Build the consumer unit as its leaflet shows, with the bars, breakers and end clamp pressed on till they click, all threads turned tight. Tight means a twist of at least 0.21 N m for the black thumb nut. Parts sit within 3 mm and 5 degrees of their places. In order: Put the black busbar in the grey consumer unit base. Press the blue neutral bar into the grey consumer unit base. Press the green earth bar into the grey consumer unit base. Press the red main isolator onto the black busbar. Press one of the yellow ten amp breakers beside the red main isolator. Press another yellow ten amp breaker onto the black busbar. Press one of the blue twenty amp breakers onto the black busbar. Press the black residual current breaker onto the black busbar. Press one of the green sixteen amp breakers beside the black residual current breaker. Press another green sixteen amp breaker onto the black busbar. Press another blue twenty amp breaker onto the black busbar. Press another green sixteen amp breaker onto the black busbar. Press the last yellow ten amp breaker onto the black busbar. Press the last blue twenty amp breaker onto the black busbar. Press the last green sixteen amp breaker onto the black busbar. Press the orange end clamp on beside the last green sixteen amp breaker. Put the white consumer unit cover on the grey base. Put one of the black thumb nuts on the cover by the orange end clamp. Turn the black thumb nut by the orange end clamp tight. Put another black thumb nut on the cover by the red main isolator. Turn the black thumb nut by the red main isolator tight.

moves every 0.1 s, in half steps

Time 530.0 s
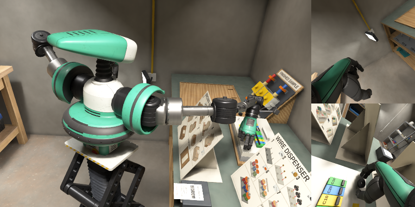C530 R617683475500600500457499410040t515519624i524574625m507574625r490541561l478540555e568616444 L440646585500600500502500400038t515490624i516417626m507456574r490459566l479461559e357581544

Rl500500503
Rr500499503l500500502
Rr500500502
R500498500500494500500
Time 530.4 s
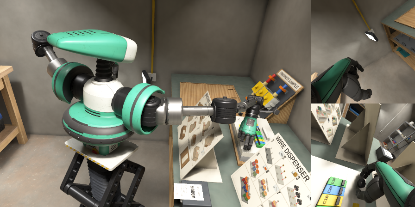C530 R617683475499600500457499410040t515519624i524574625m507574625r490540566l478539559e568616444 L440646585500600500502500400038t515490624i516417626m507456574r490459566l479461559e357581544

R500498500500468500500r500500501
R500498500499438498500
R500498500499410498500
R500496500500394500500
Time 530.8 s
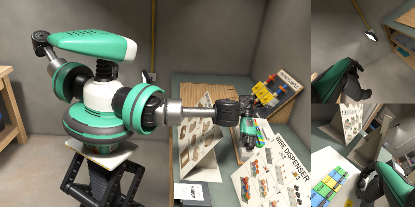C530 R617683475500600500503500400040t515519624i524574625m507574625r490540566l478539559e569614437 L440646585500600500502500400038t515490624i516417626m507456574r490459566l479461559e357581544

R498496501500386500500e495486415
R497498499498386501500
R498500501498386501500
R498500501500386500500
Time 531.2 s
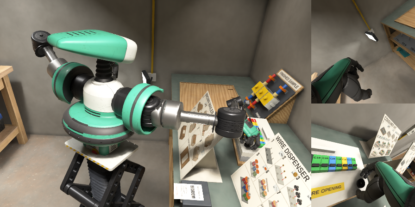C530 R617682475500600500574500433040t515519624i524574625m507574625r490540566l478539559e567613419 L440646585500600500502500400038t515490624i516417626m507456574r490459566l479461559e357581544

R498498501500386500500
R497498499500386500500
R497500499500384500500
R497500499500386500500
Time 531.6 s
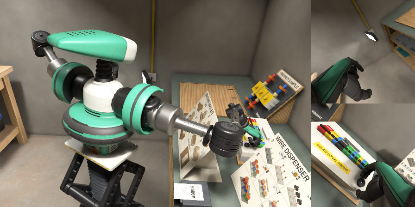C530 R617682476500600499600500508040t515519624i524574625m507574625r490540566l478539559e558616400 L440646585500600500502500400038t515490624i516417626m507456574r490459566l479461559e357581544

R499502498502394499500e457516441
R501500497502402499500
R503500496502410499500
R503502496500416500500
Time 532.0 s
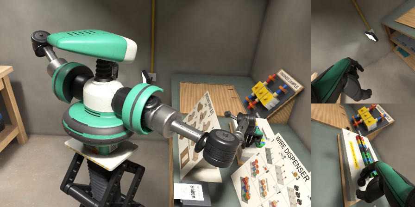C530 R616683475501600499572500569040t515519624i524574625m507574625r490540566l478539559e552618391 L440646585500600500502500400038t515490624i516417626m507456574r490459566l479461559e357581544

R504502498503424501500
R503500501503432501500
R503498501502454499500
hold
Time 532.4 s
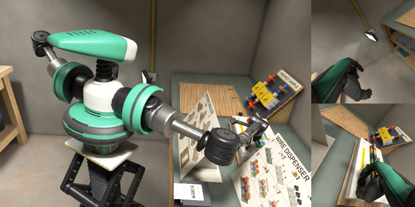C530 R616683476500600501539499592040t515519624i524574625m507574625r490540566l478539559e553618392 L440646585500600500502500400038t515490624i516417626m507456574r490459566l479461559e357581544

hold
hold
Rt500504500i500496500m500496500
Rt500509500i500491500m500490500
R502502499498498501500t501508499i500497499m500496499r500500499
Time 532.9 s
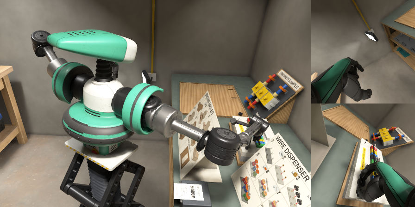C530 R616683476500600501539499592033t515522624i524570625m507570625r490540566l478539559e553618392 L440646585500600500502500400038t515490624i516417626m507456574r490459566l479461559e357581544

Rt500499500i500499500m500499500r499500500
R499500498500500500500t500502500i500496500m500497500r499500500
Ri500497501r500500501
Ri500496500r501500500l501500501
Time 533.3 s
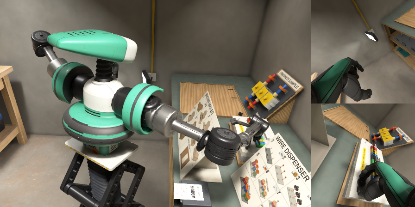C530 R616683476500600501539499592025t515527624i524567626m507566626r490540566l478539559e553618392 L440646585500600500502500400038t515490624i516417626m507456574r490459566l479461559e357581544

Rt500503500i500498500m500499500
Rt502519494i498489497m499490496r500500498l500500499
Rt504532487i497482494m499483493r500500497l500500497
Rt503528489i498483494m499485493l501500497
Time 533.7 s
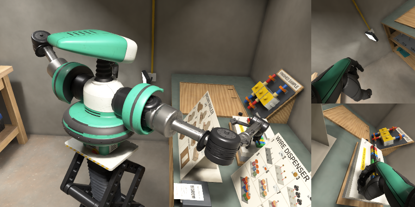C530 R616683476500600501538499592018t515531623i523565626m506564625r490540564l479539558e553618392 L440646585500600500502500400038t515490624i516417626m507456574r490459566l479461559e357581544

Rt503526490m500485494r500500497l501501497
R500498500500506500500t503523492i498484495m500487495r500500497
R500498500500522500500t502520493i498487496m500489496r500500497l500500498e493510495
R498498501500538500500t502516495i498490497m499491497r500500497l500500498
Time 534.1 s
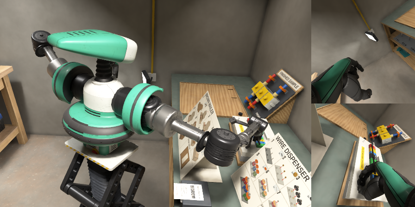C530 R617683476500600500547500588019t514531624i524564625m507564625r490540561l479540555e553618392 L440646585500600500502500400038t515490624i516417626m507456574r490459566l479461559e357581544

R498498501500552500500t502512497i498492498m499493498l500500498
R500500500500562500500t502509498i498494498m499495498r500501497l500501498
R500498500501566502500t502506498m500496498l500501498
R500500500501568502500t501505499i499495499l500501498
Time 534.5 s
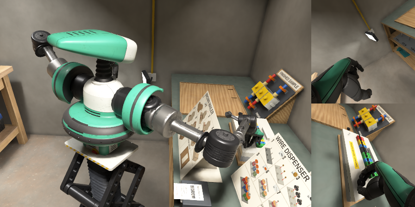C530 R617683476500600500580500560020t515530624i524565625m506565625r491541558l479541552e552618391 L440646585500600500502500400038t515490624i516417626m507456574r490459566l479461559e357581544

R500500500500574500500r499501499
R500500500500584500500t502511497i499492498m500494498
R500500500500600500500t502515495i499490497m500492497r499501499
R501500502500614500500t502515496r500501499
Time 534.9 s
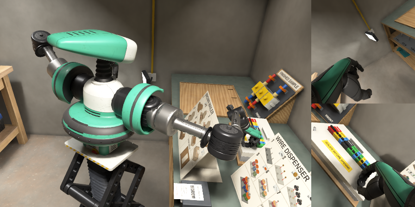C530 R617683475500600500600500502019t515530624i524564625m507564625r490542557l478541551e556617397 L440646585500600500502500400038t515490624i516417626m507456574r490459566l479461559e357581544

R503500501502622499500
R503498501502624499500t502514496m499493498r500501499e548480603
R502498499500624500500t502514496i498493498m499494498l500501500
R502498499498624501500t502513497m499495499
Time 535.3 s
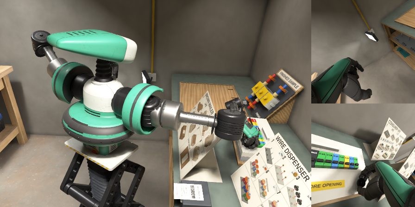C530 R617683475501600500567500426020t514528624i524563625m506562625r490543556l478542551e566613416 L440646585500600500502500400038t515490624i516417626m507456574r490459566l479461559e357581544

R502500499501624502500t502512497i499495499m500497499
R502500499501622502500t502511497e511504597
R501500497501622502500t503509498i500496499m500498499
R501500497501618502500t503508498i500497499
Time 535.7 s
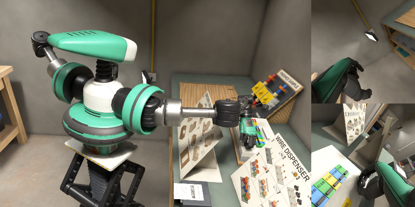C530 R617683475500600499488499401020t514528624i524563625m506563625r490543556l478542551e569614436 L440647585500600500502500400038t515490624i516417626m507456574r490459566l479461559e357581544

R502500499503602501500t503507498m500499499
R501500497502578499500t503507499r500500501l501499501
R501500497502542499500t503509498i499497499m500498499
Rt504513497i499495499m500496499
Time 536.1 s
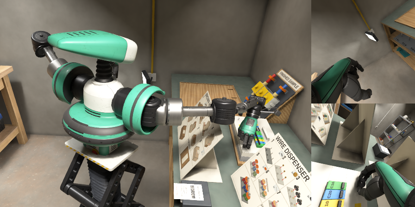C530 R617683476500600499447499415021t514528624i524563625m506563625r490543557l479541552e568618446 L440646585500600500502500400038t515490624i516417626m507456574r490459566l479461559e357581544

Rt504516496i499494499m500495499
Ri499494498r500500499l500500499
Rt502510498i499496499m500497499
Rt500502500i500499500m500500499r500500499l500501500
Rt500499500i500501500m500501500r500500501l500500501
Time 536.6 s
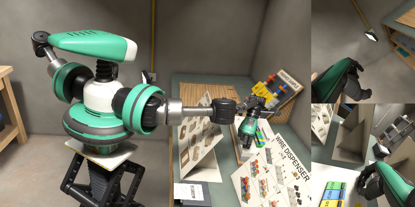C530 R617683475500600499447499416021t514527624i524563626m506563625r490542556l478542551e568618446 L440646585500600500502500400038t515490624i516417626m507456574r490459566l479461559e357581544

Rt500499500i500502500m500502500r500500501
Rt501498500i500503500m500503500
Rt501498500i500503500m500503500
Rt501494500i500508500m500507500r500500502l500500501
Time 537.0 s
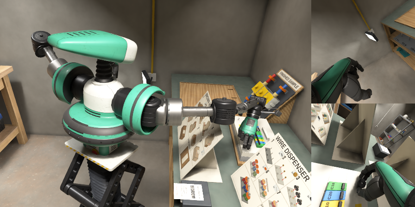C530 R617683475500600499446500416028t514524625i524567626m506567625r490542557l478541552e568618446 L440646585500600500502500400038t515490624i516417626m507456574r490459566l479461559e357581544

Rt501493500i500508500m500508500r500499504l501498503
Rt501495500l500499502
Rt501499500r500500504l501498503
R500498500l501498503
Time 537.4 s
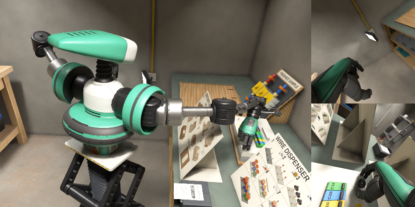C530 R617683475500600500447500416040t515519625i524574626m506574625r490541561l478540555e568618445 L440646585500600500502500400038t515490624i516417626m507456574r490459566l479461559e357581544

R500498500500502500500r500500502
Rr500500502l500500502
hold
R500500500500490500500r500500502l500500501e499488498
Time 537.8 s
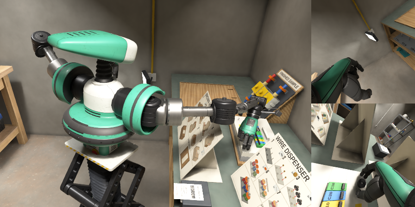C530 R617683475500600500446500416040t515520624i524574626m506574625r490542564l479539558e568618446 L440646585500600500502500400038t515490624i516417626m507456574r490459566l479461559e357581544

R500498500500458500500r500499501l500500501e503482480
R500496500500426500500
R500498500498398501500r500499501l500501501
R500496500500384500500
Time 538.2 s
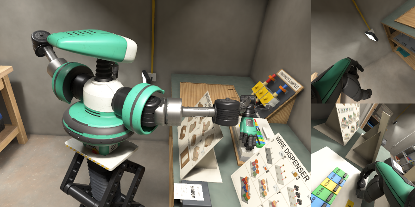C530 R617682475500600500499500400040t515520624i524574626m506574625r490541566l478539559e569614438 L440647585500600500502500400038t515490624i516417626m507456574r490459566l479461559e357581545

R498498501500378500500
R498498501498376501500
R498498501498376501500
R498498501500376500500
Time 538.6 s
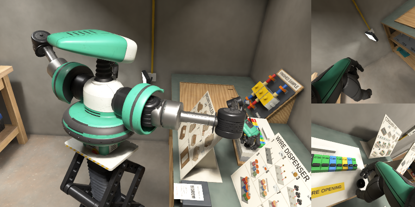C530 R617682475500600500575500434040t515520624i524574626m506574625r490540566l478539559e566613419 L440646585500600500502500400038t515490624i516417626m507456574r490459566l479461559e357581544

R496500500500376500500
R497500499500376500500
R497502499500376500500e446518407
R499502498502380499500
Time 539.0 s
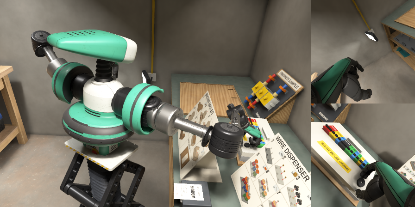C530 R617683476500600499599501516040t515520624i524574626m506574625r490540566l478539559e558616398 L440646585500600500502500400038t515490624i516417626m507456574r490459566l479461559e357581544

R499502498502392499500
R501500497502404499500
R502500499502418499500
R504500498502432499500
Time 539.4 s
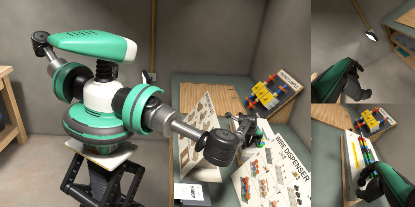C530 R616683476500600500569500572040t515520624i524574626m506574625r490540566l478539559e552617391 L440646585500600500502500400038t515490624i516417626m507456574r490459566l479461559e357581544

R504500500502458499500
hold
R500500500
hold
Rt500503500i500496500m500498500
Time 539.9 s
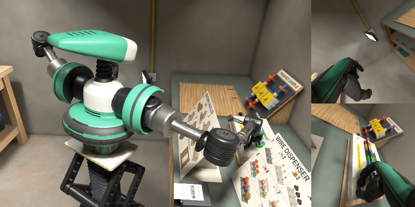C530 R617683476501600500559499581039t515520624i524574626m506574625r490540566l478539559e552617391 L440646585500600500502500400038t515490624i516417626m507456574r490459566l479461559e357581544

R499500498t500505500i500494500m500492500
Rt500505500i500494500m500490500
Rt500505500i500494500m500495500
Rt500504500i500495500m500496500
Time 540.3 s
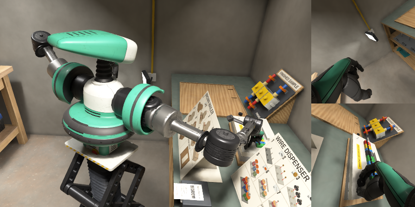C530 R617683475501600500559499581026t515526625i524567626m506566625r490540566l478539559e552617391 L440646585500600500502500400038t515490624i516417626m507456574r490459566l479461559e357581544

Rt500504500m501500500
Rt500504499i499497499m500498499
Rt501513496i499492497m500493497r500500498l501500498
Rt502518494i498489496m499490496r500500497
Rt502521493i498488496m499489496l501500497
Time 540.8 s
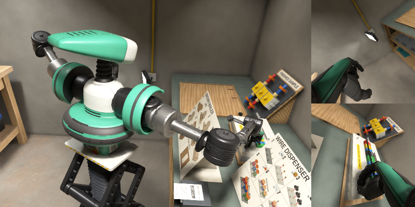C530 R617683476501600500559499581020t515530624i524565625m506564625r490540564l479539558e552617391 L440646585500600500502500400038t515490624i516417626m507456574r490459566l479461559e357581544

R499498498500502500500t502523491i498486495m499488495r500500497
R500498500500518500500t503524491r500500497l501500498
R500498500501536502500i498485495m500487495r500500497l500500498
R500498500501552502500t502516495i498489497m500491497r500500497l500500498
